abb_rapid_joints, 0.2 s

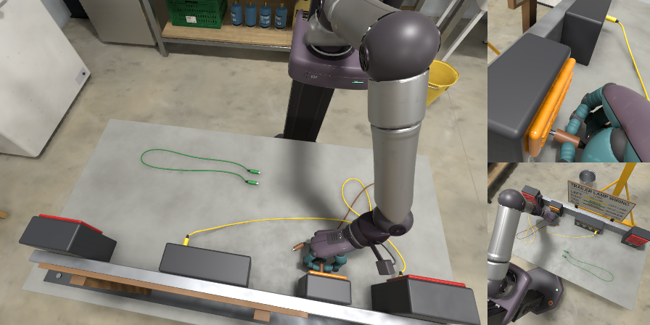R joints -8 69 15 83 96 -55 -1, 632 53 30, 42 2 -91, 3 -100 -1, 2, tips 17 34 106, 19 57 108, 7 45 64, -10 42 57, -22 41 52. Torso joints 830. Base. Camera 753 -103 772, -47 -12 -87, -19 98 -3
MoveAbsJ [-8.3,68.8,15.3,83.5,95.7,-54.9,-1.4], vmax, fine, tool0;
g_MoveTo 1.8;
Set_thumb [17.0,34.4,105.9];
Set_index [19.0,57.4,108.1];
Set_middle [6.6,45.0,64.2];
Set_ring [-10.4,42.3,56.5];
Set_little [-21.8,41.5,51.7];
Set_torso [829.8];
Set_base [0.0,0.0,0.0];

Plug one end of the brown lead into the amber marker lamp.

MoveAbsJ [-8.2,69.2,15.5,82.2,96.1,-55.2,-2.5], vmax, fine, tool0;
g_MoveTo 0.0;
Set_thumb [17.5,37.5,104.6];
Set_index [19.6,53.4,105.9];
Set_middle [6.6,45.0,64.3];
Set_ring [-10.6,42.5,56.2];
Set_little [-21.2,40.7,52.0];
Set_base [-0.1,0.0,0.0];
